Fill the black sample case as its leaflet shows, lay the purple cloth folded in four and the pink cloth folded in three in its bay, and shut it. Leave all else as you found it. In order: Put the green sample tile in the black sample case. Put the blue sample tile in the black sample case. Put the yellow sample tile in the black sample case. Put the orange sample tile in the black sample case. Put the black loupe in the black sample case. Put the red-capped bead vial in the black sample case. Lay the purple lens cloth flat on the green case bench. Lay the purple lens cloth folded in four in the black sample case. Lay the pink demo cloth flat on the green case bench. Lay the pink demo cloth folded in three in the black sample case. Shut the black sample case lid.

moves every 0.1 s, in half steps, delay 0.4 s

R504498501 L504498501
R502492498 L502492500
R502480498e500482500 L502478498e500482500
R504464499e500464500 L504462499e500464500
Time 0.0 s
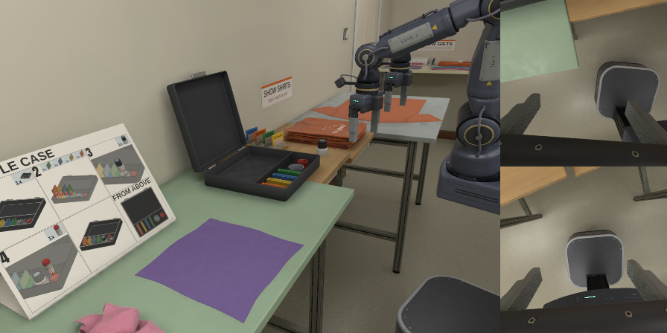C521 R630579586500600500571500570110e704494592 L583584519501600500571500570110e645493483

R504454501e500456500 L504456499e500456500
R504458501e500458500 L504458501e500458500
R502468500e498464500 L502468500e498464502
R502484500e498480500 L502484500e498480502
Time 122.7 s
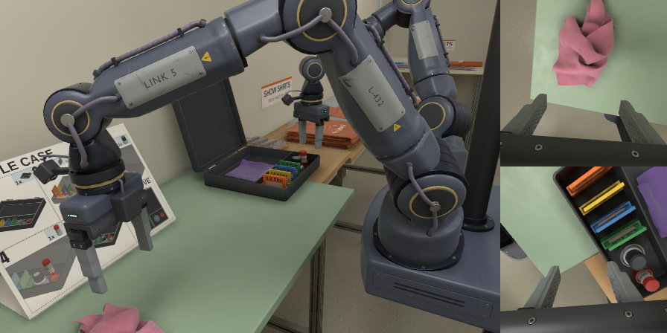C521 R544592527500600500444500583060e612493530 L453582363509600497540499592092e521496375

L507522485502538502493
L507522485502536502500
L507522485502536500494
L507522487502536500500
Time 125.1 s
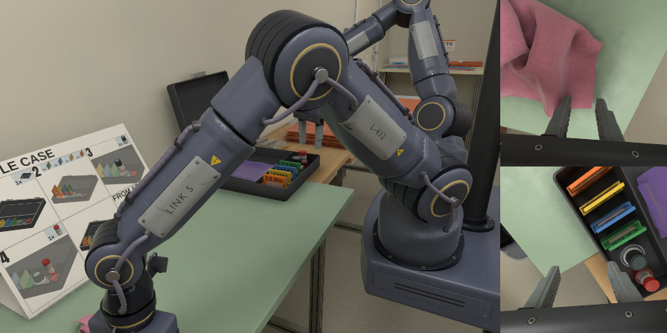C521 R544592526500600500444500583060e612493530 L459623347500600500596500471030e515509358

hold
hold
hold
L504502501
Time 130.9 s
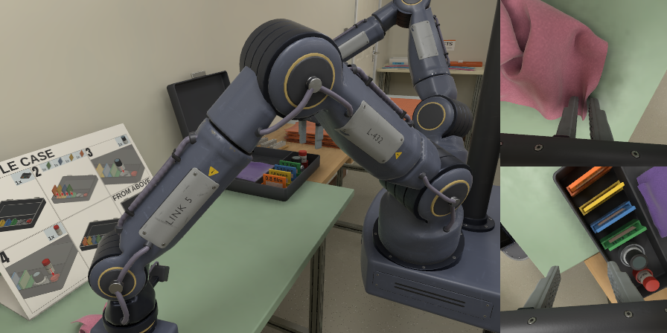C521 R544592527500600500444500583060e612493530 L459626347499600500596501471011e513511357

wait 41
L504502499500500500495
L504502499500500500495
L504502501500500498495
hold
hold
hold
hold
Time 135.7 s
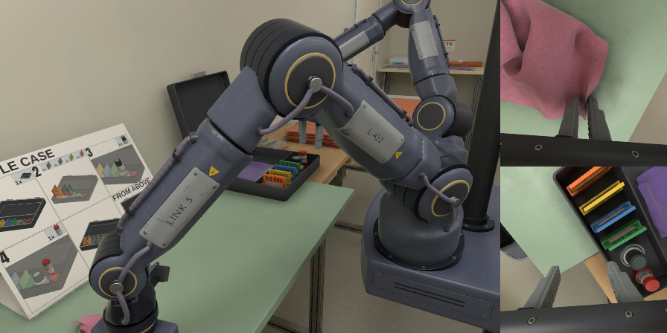C521 R544592527500600500444500583060e612493530 L459626347499600500596501471011e514511357

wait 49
L502480511502496500500
L501456525502490500500
L498426538504486501500
L498408547506482501500
L496404548505480503500
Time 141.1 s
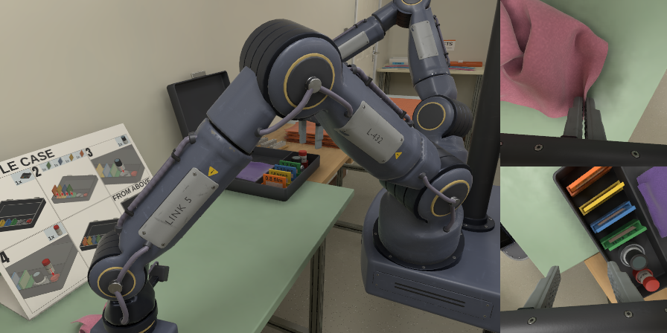C521 R544592527500600500444500583060e612493530 L459626347500600500596500471003e513511358

L495400550505480503500
L495402550506482501500
L495404550508482502500
L495402550508480502500
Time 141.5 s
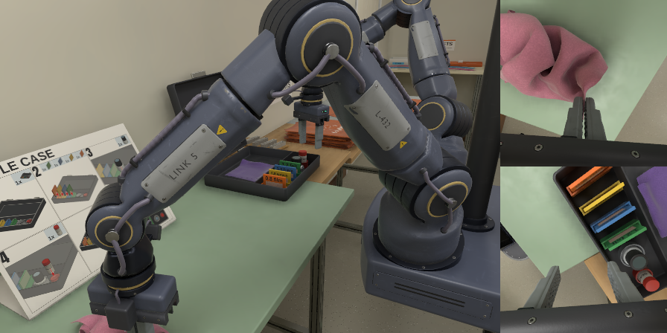C521 R544591526500600500444500583060e612493530 L458610356498600503598502482003e519503361

L498404549506480501500
L499404551506480501500
L505406554506480501500
L510410559507480504500
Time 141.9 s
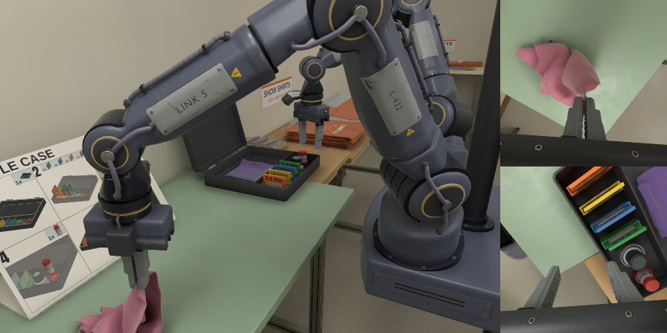C521 R544591527500600500444500583060e612493530 L457588367495600507600505497003e528494366

L517412563507476504500
L524416567510472502500
L528418570512466503500
L534426571511464505500
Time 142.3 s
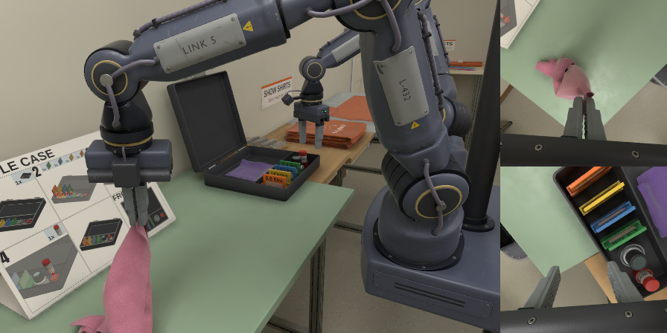C521 R544592527500600500444500583060e612493530 L456568379492599510599506513003e536489368

L539432572511466505500
L545430575511466505500
L543434573511466505500
L543434575512466503500
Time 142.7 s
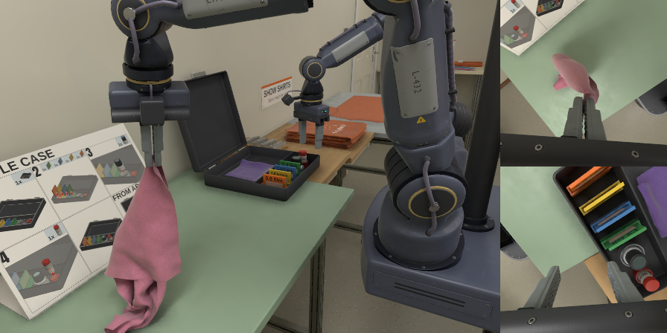C521 R544592527500600500444500583060e612493530 L461550393487598515593507535003e545485369

L543436573512466503500
L545434575511466505500
L545434575511466505500
L547440576512464503500
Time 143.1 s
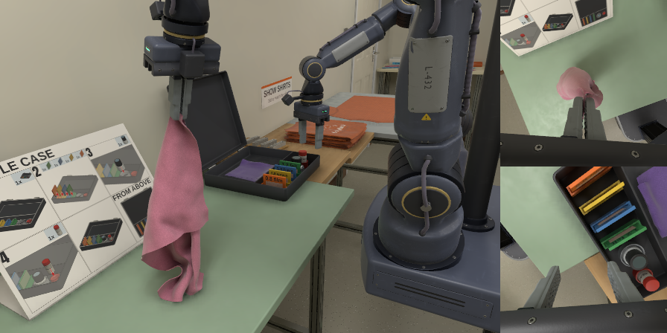C521 R545592527500600500444500583060e612493530 L470535410479596518581507559003e554482368

L546448578512466503500
L549456584507476504500
L553466587504486501500
L556476592
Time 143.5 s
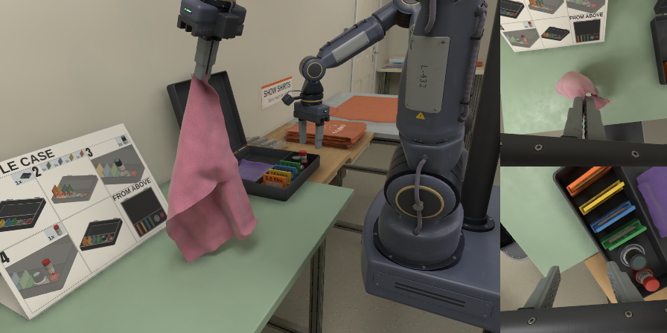C521 R545592527500600500444500583060e612494530 L480521426471594519563503578003e557482367

L554486592
L554490592502500500500
L556492592
L556494592
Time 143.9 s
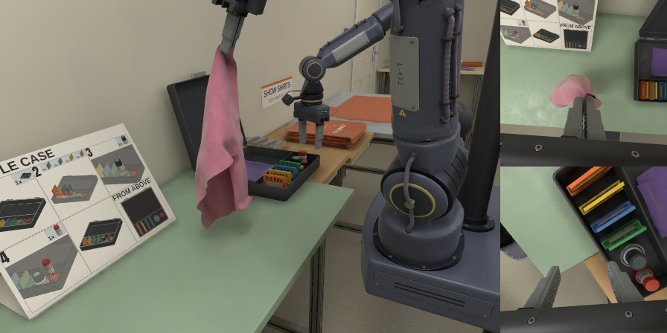C521 R544592527500600500444500583060e612494530 L490512445466592518549501587003e552482371

L551498585
L531522548498502498500
L507548506497502495500
L480562461497500493500
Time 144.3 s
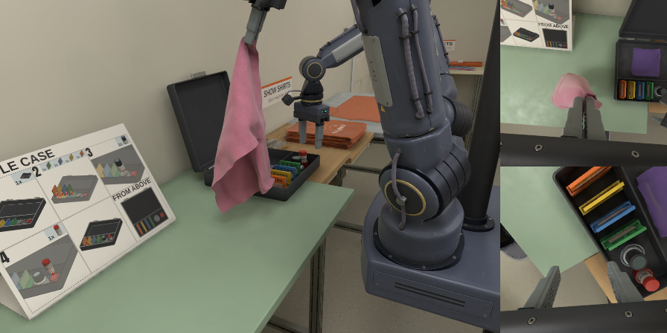C521 R544592527500600500444500583060e612493530 L502510466466592519549500587003e545482382

L466566433498500491500
L461568424498500491500
L461568426495500493500
L459570426495500493500
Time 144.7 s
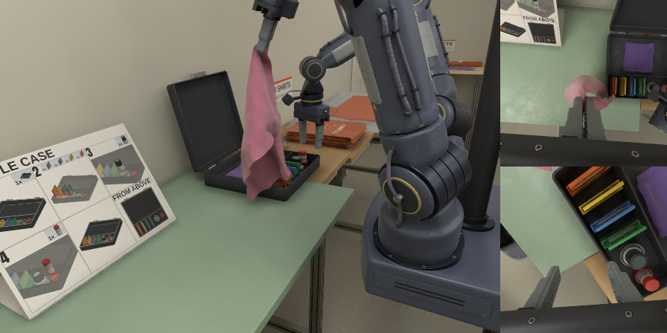C521 R545592527500600500444500583060e612493530 L507517474469593517549501587003e542483391

L459568426495500493500
L461566426495500493500
L463566426495500493500
L461568424495500493500
